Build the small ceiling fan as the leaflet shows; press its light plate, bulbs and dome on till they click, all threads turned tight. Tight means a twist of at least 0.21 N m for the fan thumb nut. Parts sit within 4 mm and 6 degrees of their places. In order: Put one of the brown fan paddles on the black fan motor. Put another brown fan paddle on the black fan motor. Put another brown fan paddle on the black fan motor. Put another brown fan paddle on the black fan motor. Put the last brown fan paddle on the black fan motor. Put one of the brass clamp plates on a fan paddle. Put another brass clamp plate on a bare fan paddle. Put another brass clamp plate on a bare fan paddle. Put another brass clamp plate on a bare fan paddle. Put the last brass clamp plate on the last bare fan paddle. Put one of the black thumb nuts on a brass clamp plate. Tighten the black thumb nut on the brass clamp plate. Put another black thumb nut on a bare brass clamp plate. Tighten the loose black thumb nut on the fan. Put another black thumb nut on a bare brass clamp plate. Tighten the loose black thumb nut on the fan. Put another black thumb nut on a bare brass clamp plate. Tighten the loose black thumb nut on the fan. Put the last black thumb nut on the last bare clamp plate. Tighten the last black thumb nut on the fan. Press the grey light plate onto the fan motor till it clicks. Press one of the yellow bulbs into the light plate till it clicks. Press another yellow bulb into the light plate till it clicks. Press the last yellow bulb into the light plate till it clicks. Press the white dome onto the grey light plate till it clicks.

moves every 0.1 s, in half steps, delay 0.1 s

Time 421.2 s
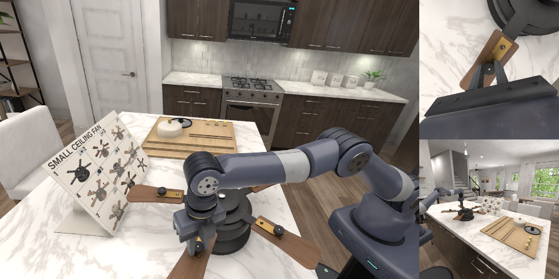C528 R500622334499600500588500548026e582559357

R503498499
hold
R502494501
R501472503
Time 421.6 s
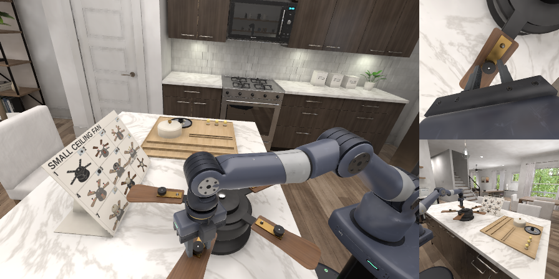C528 R500622333500600500588500547038e582559357

R501448503500500500516
R504446502
R504460502
R502478501
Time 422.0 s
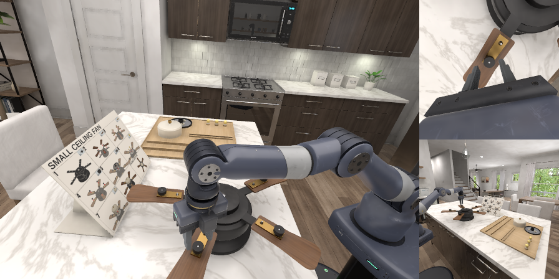C528 R500613333500600500588500547050e582559357

hold
hold
hold
hold
hold
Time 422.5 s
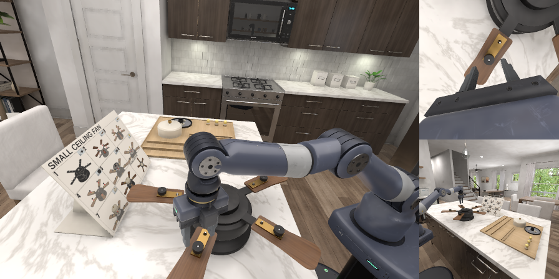C528 R500611333500600500588500547054e582559356

hold
B498497500
B496493501
B494489501
B493485501
B491481501
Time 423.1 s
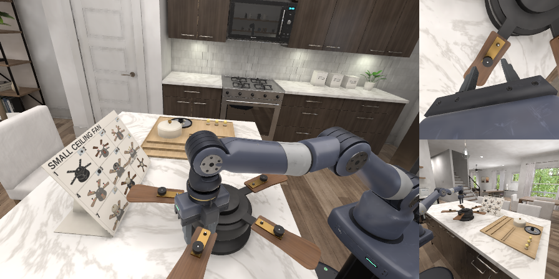C528 R501611336500600500588500547054e583559359

B489478502
B487474503
B485471503
B484468503
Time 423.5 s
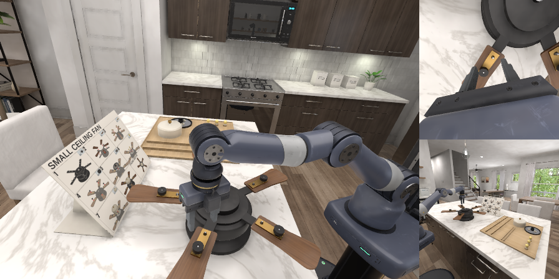C528 R502611345500600500588500548054e584559369

B482465503
B481461503
B479458504
B477455504
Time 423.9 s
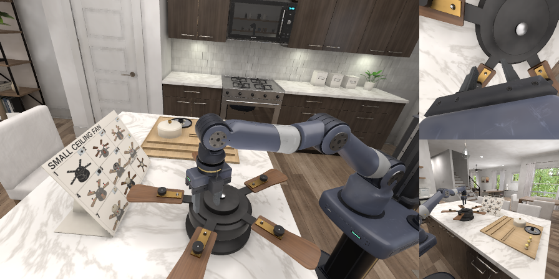C528 R505611361500600500587500549054e586559385

B476453504
B475450504
B473447505
B472445505
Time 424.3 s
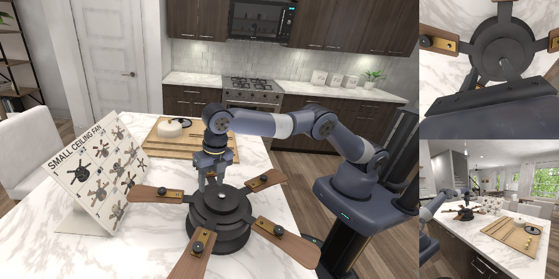C528 R508611381500600500587500550054e589559407

B472443505
B471441505
B469439505
B469438506
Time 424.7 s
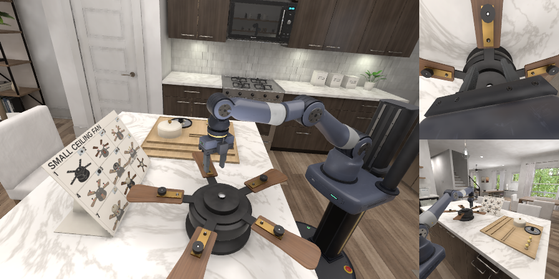C528 R511611406500600500586500551054e592559433

B468436506
B468435506
B467435506
B467434506
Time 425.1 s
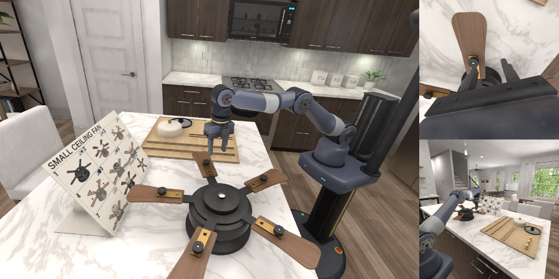C528 R514611435500600500585500553054e594559463

B466432506
B466432506
B466432506
B466432506
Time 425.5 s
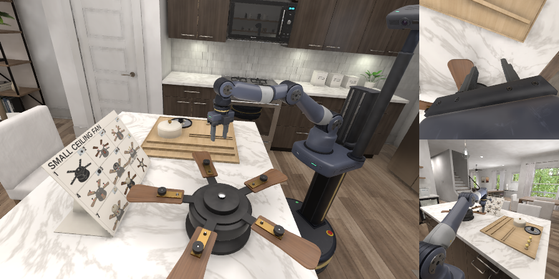C528 R517611464500600500584500554054e597559494

R502498501 B466432506
B466433506
B467434506
B467434506
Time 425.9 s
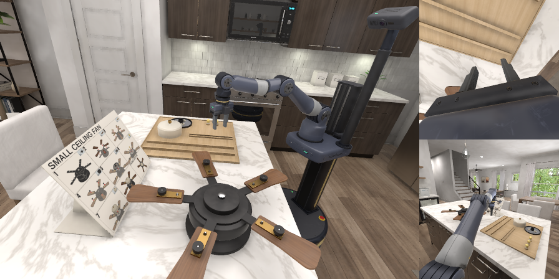C528 R520611494500600500583500556054e599559525

B467435505
B468438505
B469439506
B470440506
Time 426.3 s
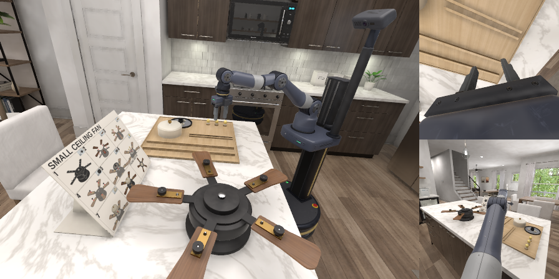C528 R522611523500600500582500557054e600559555

B471441505
B472444505
B474447505
B475449504
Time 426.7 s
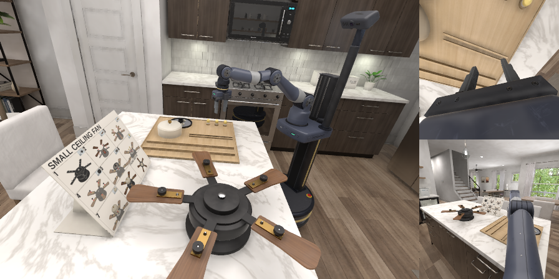C528 R523611549500600500581500558054e601559582

B475451504
B477454504
B478457504
B480461503
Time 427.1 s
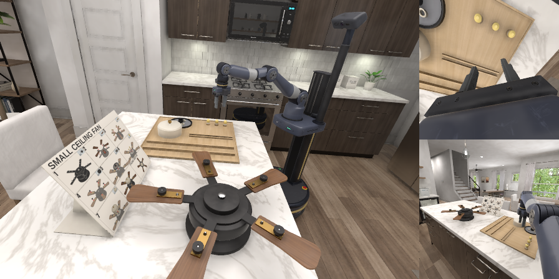C528 R523611571500600500580500560054e601559605

B482464503
B483466503
B485469503
B486473503
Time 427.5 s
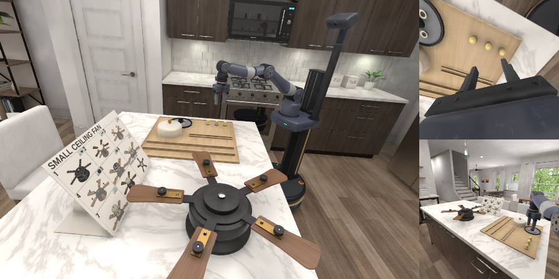C528 R523611587500600500580500560054e601559622

B488477502
B490481501
B492484501
B494487502
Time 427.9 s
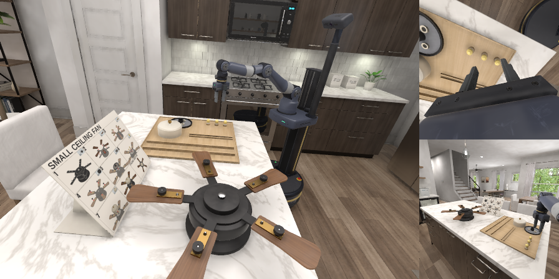C528 R524611598500600500579500561054e601559634

B495491501
B497495500
B500497501
B506494504
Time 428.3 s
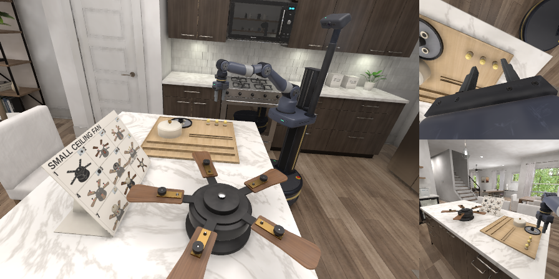C528 R524611602500600500579500561054e601559638

B513487507
B521478512
B527471516
B533465519
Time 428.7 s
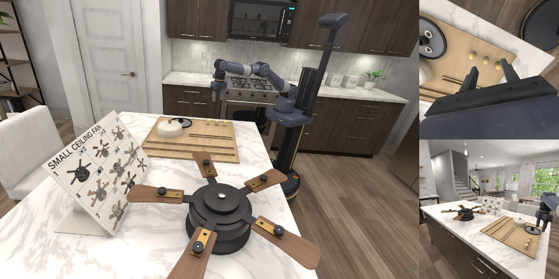C528 R519611600499600500578500563054e594559638

B538460522
B543456525
B545454526
B547452527
